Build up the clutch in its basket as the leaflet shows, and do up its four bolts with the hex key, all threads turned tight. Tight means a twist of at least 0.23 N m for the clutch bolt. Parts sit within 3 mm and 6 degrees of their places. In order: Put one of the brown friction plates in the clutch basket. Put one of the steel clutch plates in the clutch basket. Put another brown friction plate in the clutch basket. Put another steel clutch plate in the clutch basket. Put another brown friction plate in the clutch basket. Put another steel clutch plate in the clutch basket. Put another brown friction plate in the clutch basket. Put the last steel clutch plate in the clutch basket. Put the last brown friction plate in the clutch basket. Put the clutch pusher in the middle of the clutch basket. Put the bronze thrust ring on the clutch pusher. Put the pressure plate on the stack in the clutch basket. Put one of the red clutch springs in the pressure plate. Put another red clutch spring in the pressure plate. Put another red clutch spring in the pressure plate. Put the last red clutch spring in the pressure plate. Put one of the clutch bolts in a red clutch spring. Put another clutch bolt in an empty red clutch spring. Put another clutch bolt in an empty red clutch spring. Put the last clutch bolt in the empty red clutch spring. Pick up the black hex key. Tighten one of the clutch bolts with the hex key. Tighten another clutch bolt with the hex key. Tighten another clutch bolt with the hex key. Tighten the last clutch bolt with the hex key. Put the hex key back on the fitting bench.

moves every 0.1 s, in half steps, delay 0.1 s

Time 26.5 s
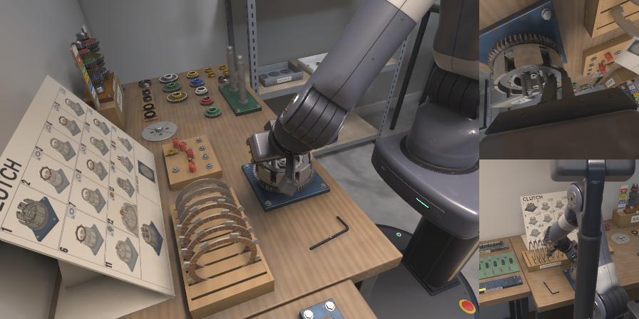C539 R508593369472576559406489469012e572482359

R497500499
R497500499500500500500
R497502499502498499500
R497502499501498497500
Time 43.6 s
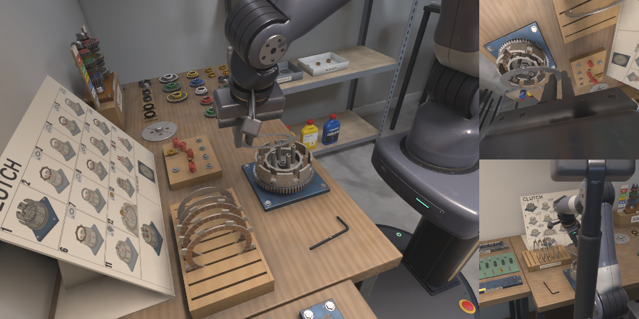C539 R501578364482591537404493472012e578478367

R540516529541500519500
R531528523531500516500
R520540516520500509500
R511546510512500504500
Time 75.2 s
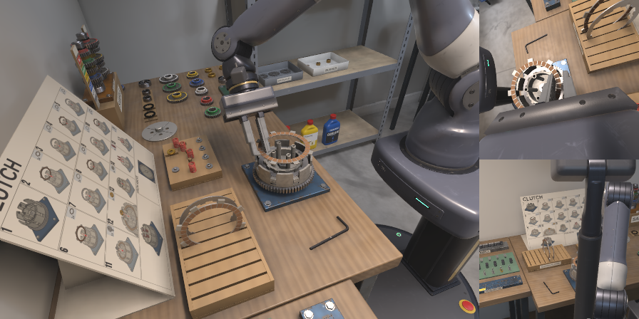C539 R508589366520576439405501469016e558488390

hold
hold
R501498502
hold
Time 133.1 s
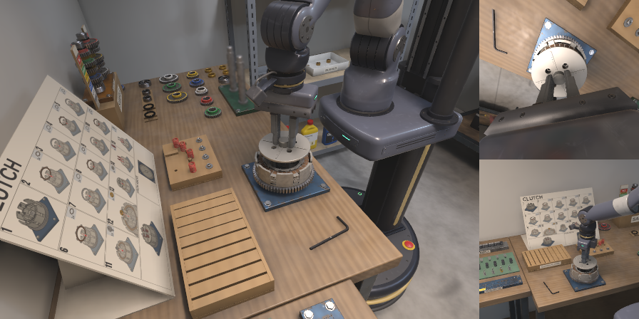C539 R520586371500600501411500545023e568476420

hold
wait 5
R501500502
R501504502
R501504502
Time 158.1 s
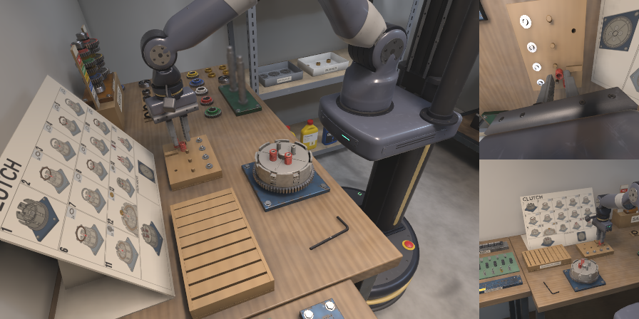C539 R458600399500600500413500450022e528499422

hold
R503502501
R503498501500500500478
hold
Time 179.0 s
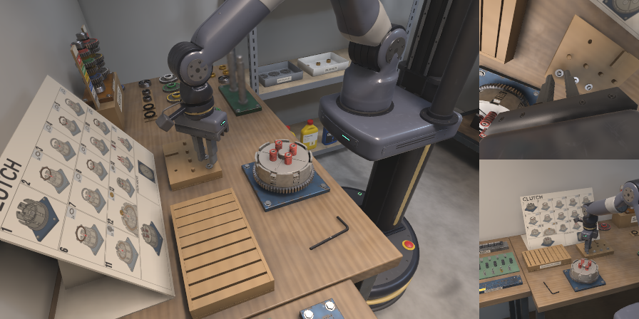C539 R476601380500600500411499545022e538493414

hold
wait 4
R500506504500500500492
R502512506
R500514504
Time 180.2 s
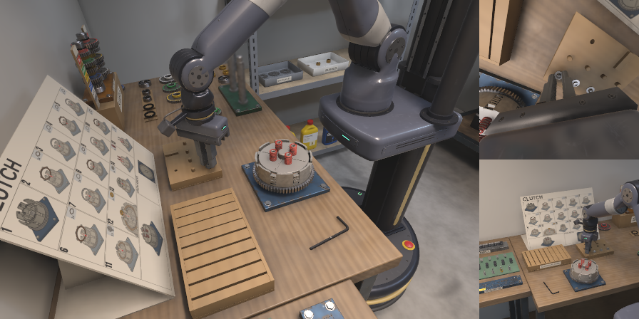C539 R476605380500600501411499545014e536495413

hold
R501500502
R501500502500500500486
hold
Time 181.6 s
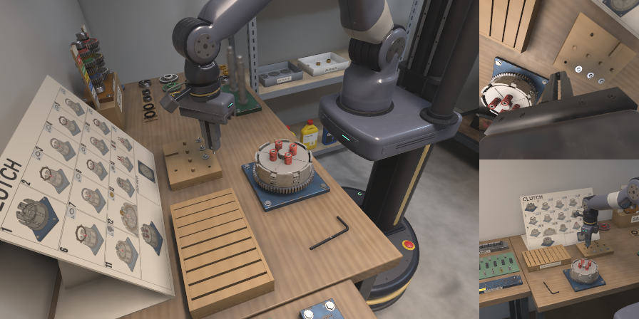C539 R485586378499600501411499545008e548485417

R594448476
R603478473499500498500
R602496471
R593506475
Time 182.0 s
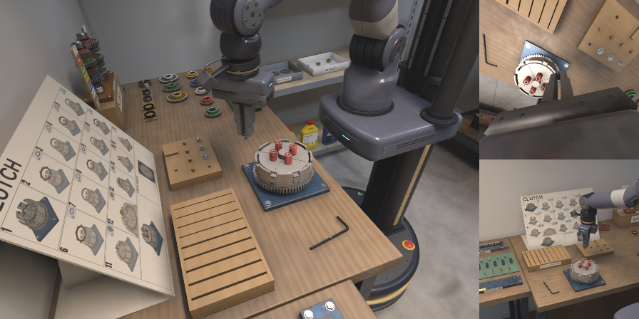C539 R506579372499600500411499545008e562478419

R563518484
R531524492
R509518499
R503506501
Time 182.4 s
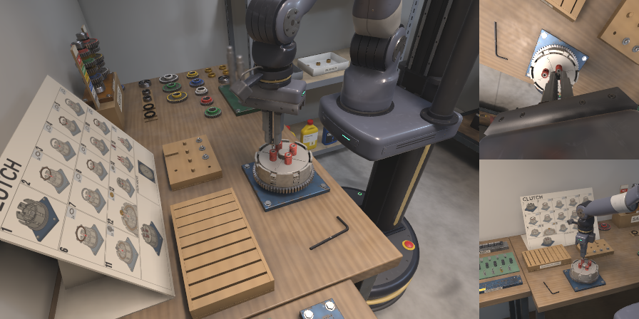C539 R515583369500600500411500545008e565477418

hold
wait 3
R499500503
R497500502
hold
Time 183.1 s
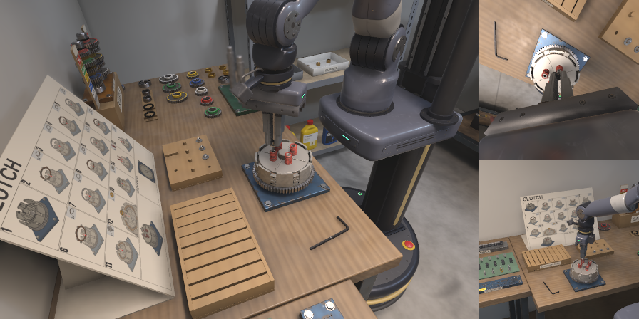C539 R514583369500600500411500545008e565477418

hold
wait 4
R502500503
R502502503
hold
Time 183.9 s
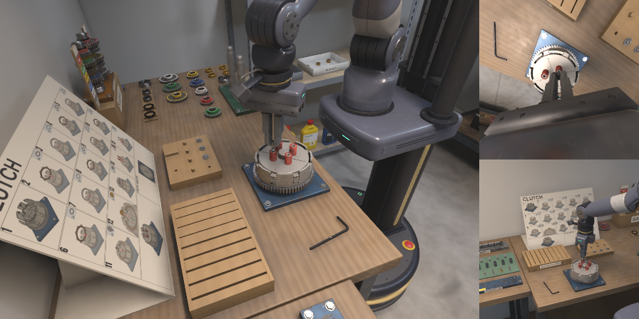C539 R514584369500600500411500545008e565477418

R501504502
R501506502
R499508503
R499510503
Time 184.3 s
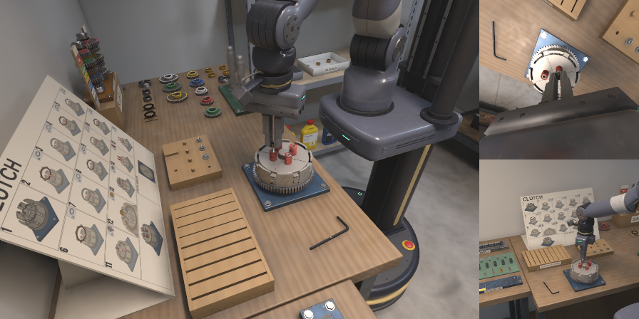C539 R514585369500600500411500545008e565478418

R501510502
R501506502
hold
R501498502500500500510
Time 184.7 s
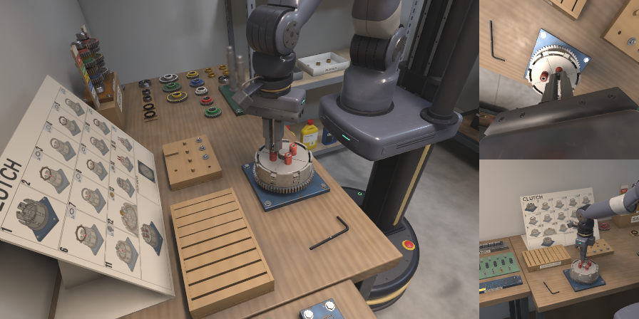C539 R514587369500600500411500545008e564478417

R501498502500500500508
hold
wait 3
R494482506500500500506
R483468511
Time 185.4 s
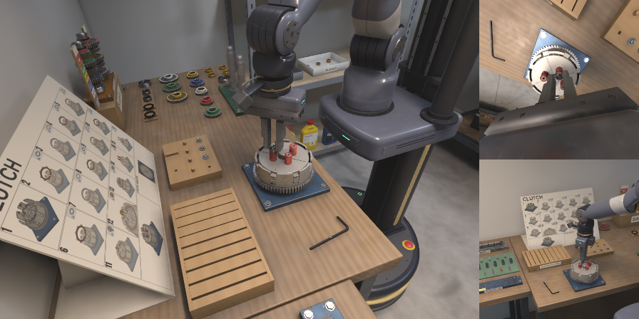C539 R514586369500600501411500545016e564478418

R452474525
R423492539
R405508548
R405520548
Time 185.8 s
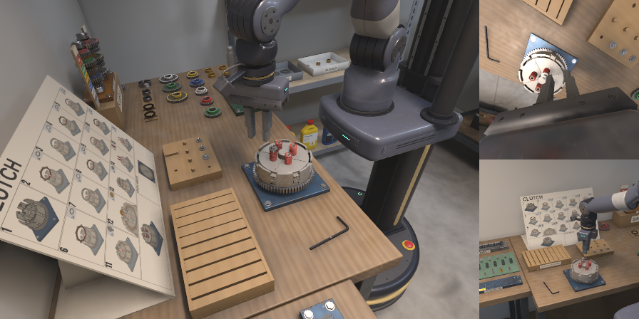C539 R502582375500600500411500545022e558480419

R410540545
R417554541
R426560537
R436558533
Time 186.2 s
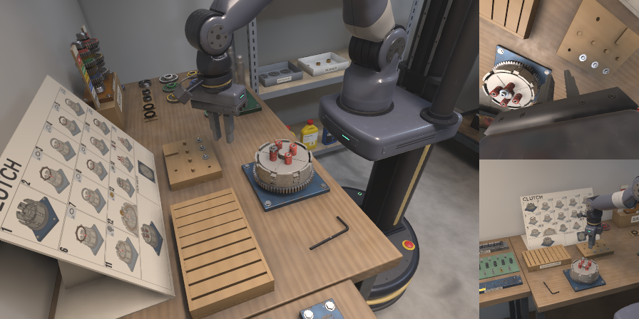C539 R483592385501600500411500545022e544487418

R450546526
R467532519
R485514510
R497504502498500501500
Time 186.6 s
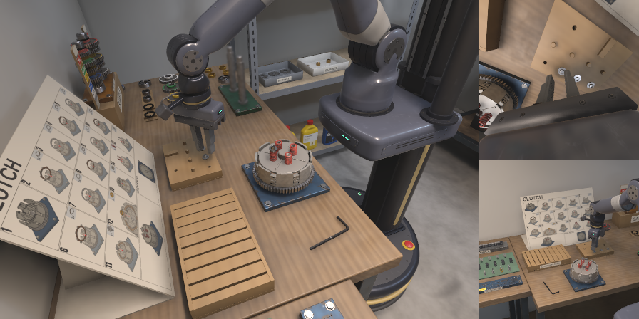C539 R473601390501600500411500545022e536493418

hold
hold
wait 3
R503496501
hold
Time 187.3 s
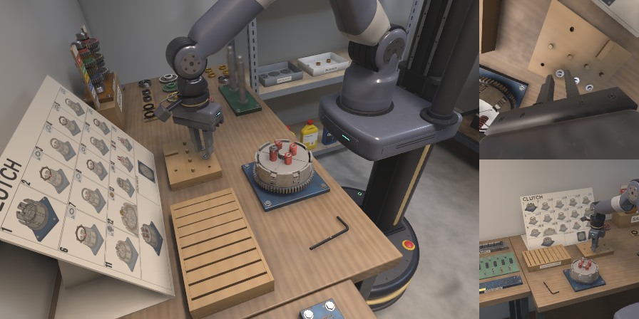C539 R473601389500600500411500545022e536493418

hold
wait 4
R500506504500500500491
R502512506
R500516504
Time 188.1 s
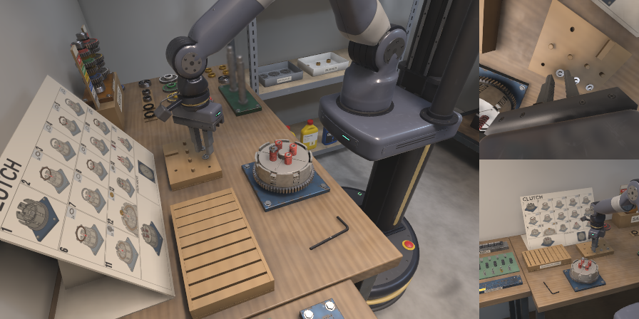C539 R473602390500600500411500545014e536493418

R501514502
R501512502
R501510502
hold
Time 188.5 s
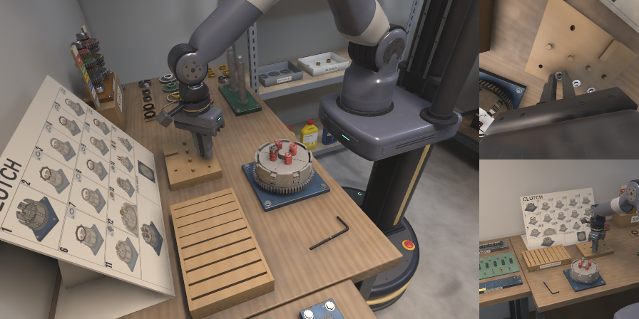C539 R473605390500600500411500545013e534494418

hold
R501500502500500500486
hold
hold
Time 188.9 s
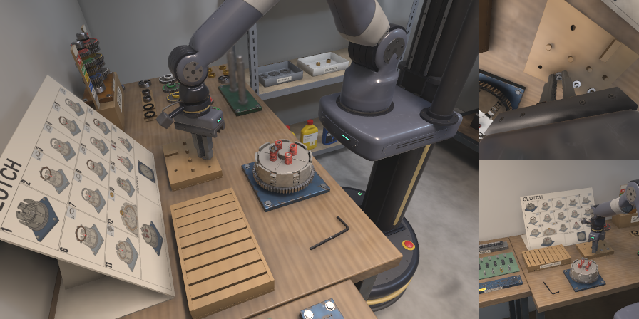C539 R473606390500600500411500545009e534494418

hold
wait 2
R501478502
R506456501
R519434493
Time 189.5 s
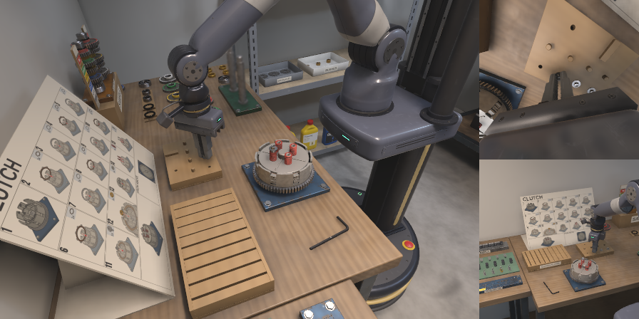C539 R473603390500600500411500545008e536492418

R535422485
R547412477
R557412474
R570424468
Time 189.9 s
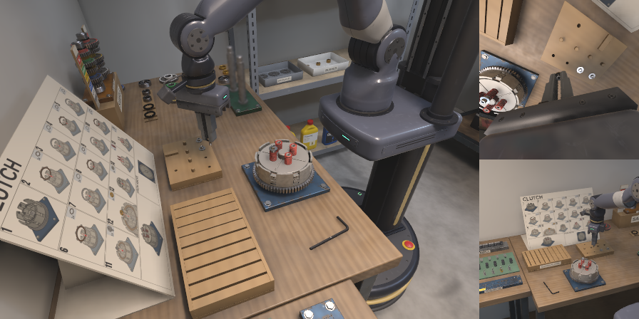C539 R481586386500600500411500545008e549484420

R581442463
R588470459
R590492455
R590508455
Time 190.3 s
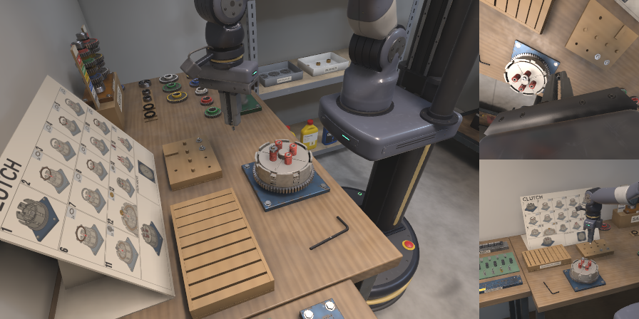C539 R499576377500600500411500545008e561478421

R590514455
R586518460
R575518465
R547522477
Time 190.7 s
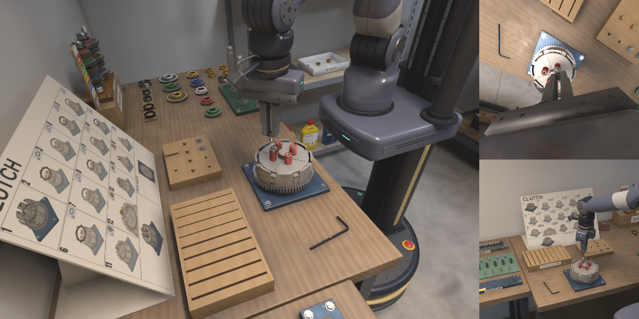C539 R517579368500600500411500545008e569476419

R522524491
R506518498
hold
hold
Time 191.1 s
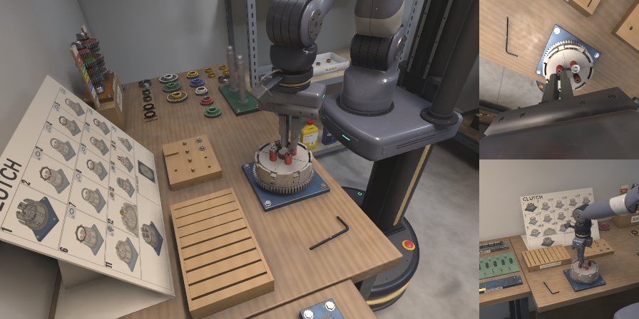C539 R522583365500600500411500545008e568477418

hold
hold
hold
R499498503
hold
R499500503
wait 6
R499500503
R500504504
R502506503
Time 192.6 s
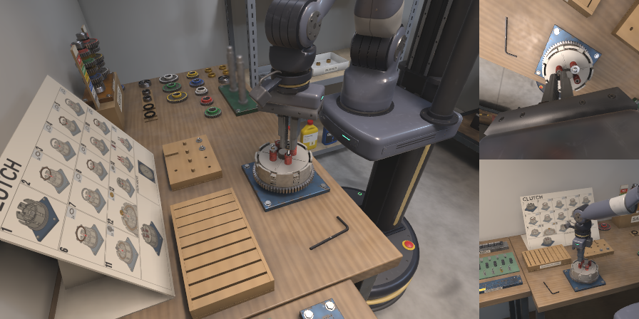C539 R522584365500600500411500545008e568477418

R501506502
R500508500
R499508503
R501508502
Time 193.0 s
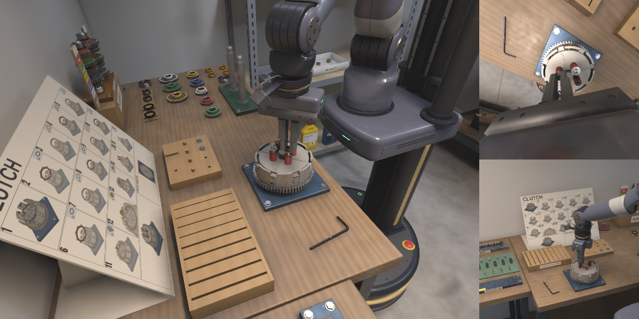C539 R522586365500600500411500545008e568477417

R501506502
R501504502
R499500503500500500510
R501498502500500500508
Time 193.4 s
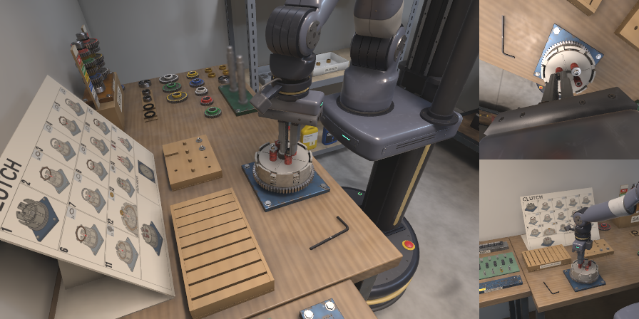C539 R522587365500600500411500545008e567477417

hold
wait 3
R499500503
R498492504500500500506
R493474507
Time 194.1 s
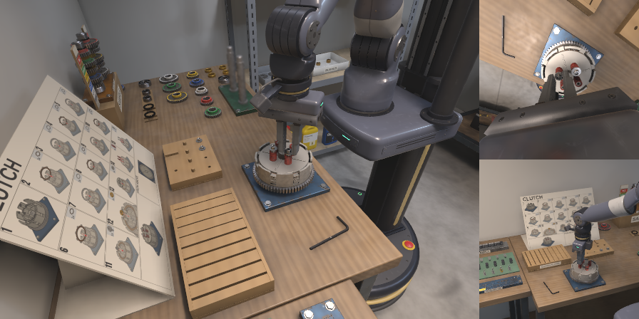C539 R522586366500600500411500545016e567477417

R472468520
R440480540
R414496559
R403504563
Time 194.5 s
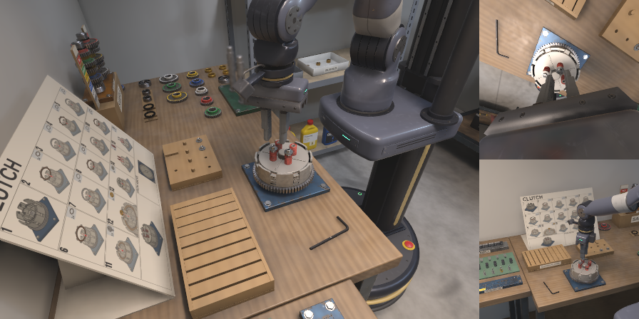C539 R510582373501600500411500545022e564477420

R403512563
R407524563
R412536560
R416546555
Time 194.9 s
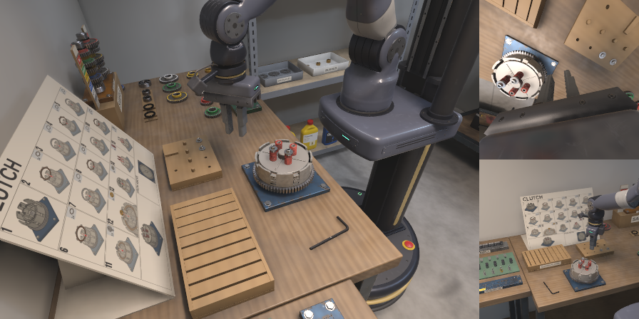C539 R490587386501600500411501545022e552482421

R421552552
R427552549
R437546542499500503500
R452536533
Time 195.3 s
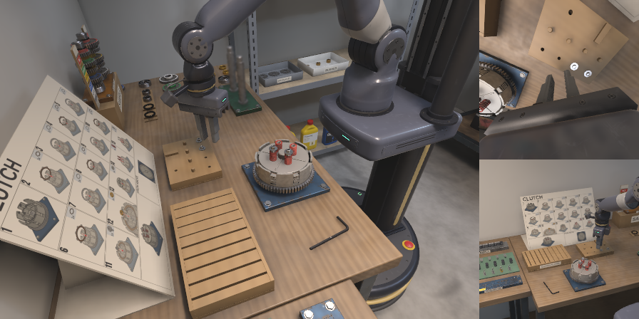C539 R474598396501600500411501545022e538490422

R472522520
R489508509
hold
hold
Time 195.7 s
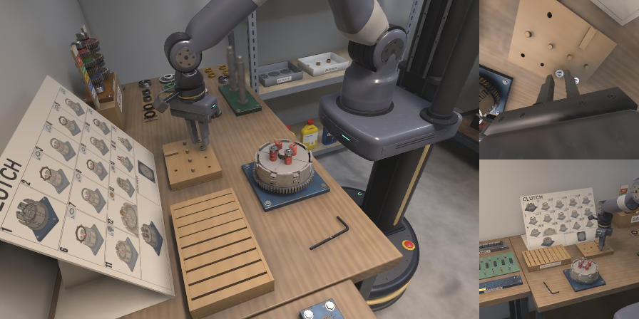C539 R470601399500600500411500545022e535492423

hold
hold
R503498501
hold
R503498501
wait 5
R501504502500500500491
R500512504
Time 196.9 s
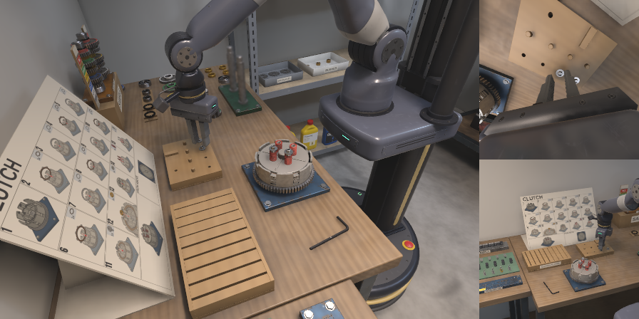C539 R470602399500600500411500545022e535492423

R500516504
R502514503
R503512501
R501510502
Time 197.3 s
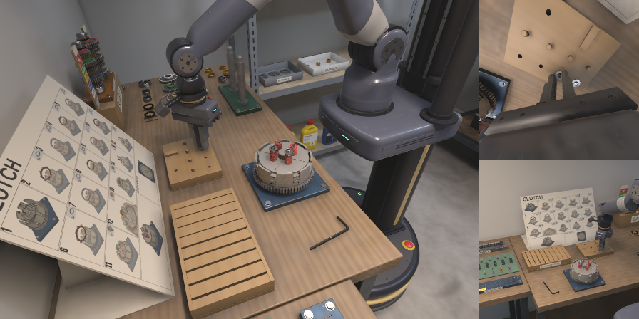C539 R470605399500600500411500545013e533494422

R501506502
hold
hold
R501500502500500500486
hold
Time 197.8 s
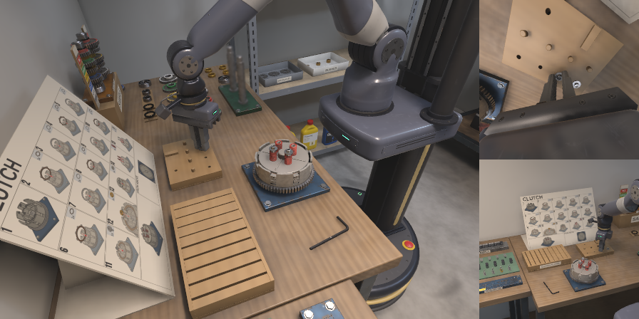C539 R470606399500600500411500545013e533494422

hold
hold
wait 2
R501480502
R504456500
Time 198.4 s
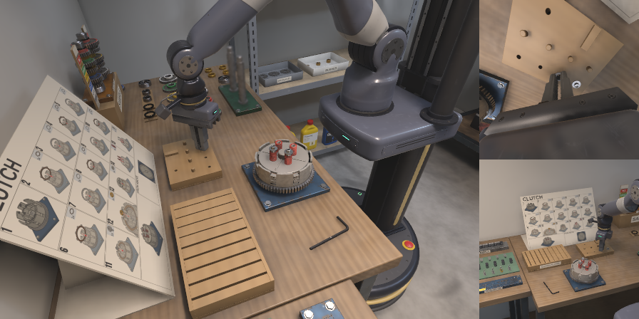C539 R470604399500600500411500545008e533493422

R517432494
R534422486
R547414480
R556412477
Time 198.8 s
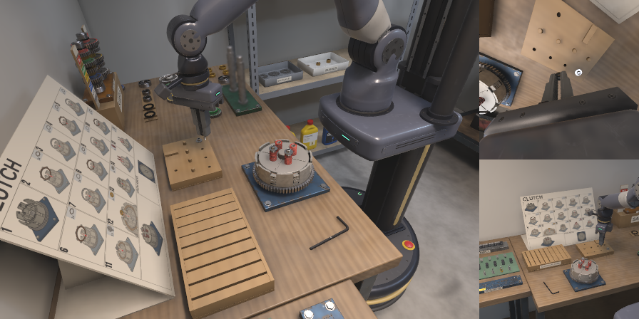C539 R476588396499600500411500545008e544485424

R569426471
R580444466
R587468462
R590490460
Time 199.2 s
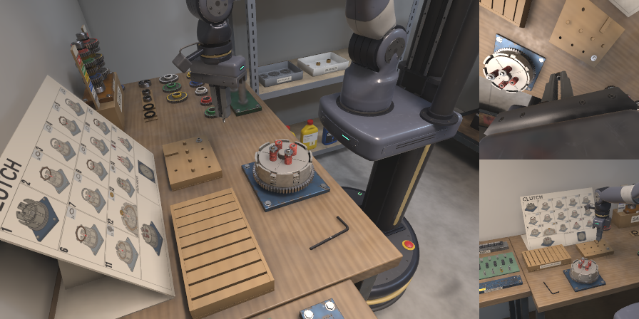C539 R492576389499600500411499545008e559478425

R592508459
R590516460
R584518461
R574518468
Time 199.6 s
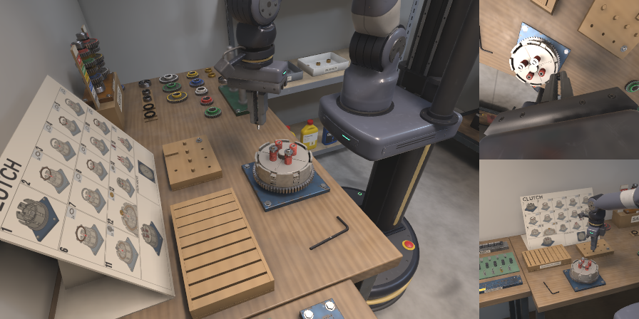C539 R512579380499600500411499545008e568475425

R548522479
R521526492
R504518500
hold
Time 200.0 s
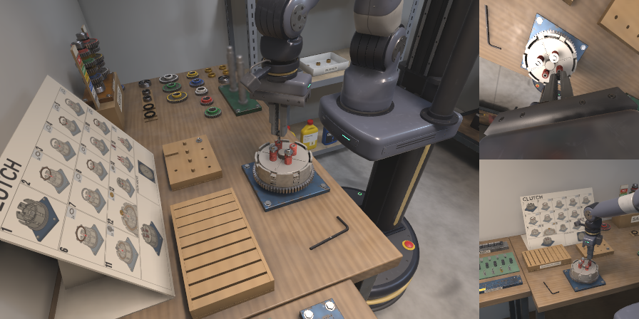C539 R518583377500600500411500545008e569475423

R501498502
hold
hold
hold
R499500503
hold
R499500503
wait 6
R499502503
R499504503
